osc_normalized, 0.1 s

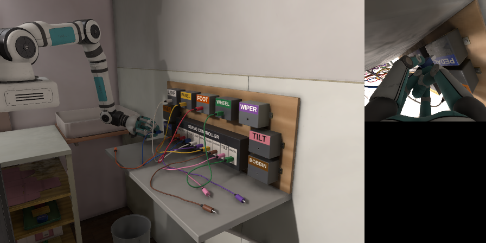R 601 117 66, 70 -65 -29, 28 -12 95, 13, tips 0 -15 149, -20 6 98, 10 13 146, -6 11 146, 9 3 129. Base. Camera 68 -1002 415, 51 83 -24, 85 -53 -2

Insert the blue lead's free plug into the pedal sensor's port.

[0.021, -0.013, -0.017, -0.015, -0.009, -0.014, 1.00, 0.000, 0.000, 0.000, 0.000, 0.000, 0.000, 0.000, 0.000, 0.000, 0.000, 0.000, 0.000, 0.000, 0.000, 0.000, 0.000, 0.000, 0.000]
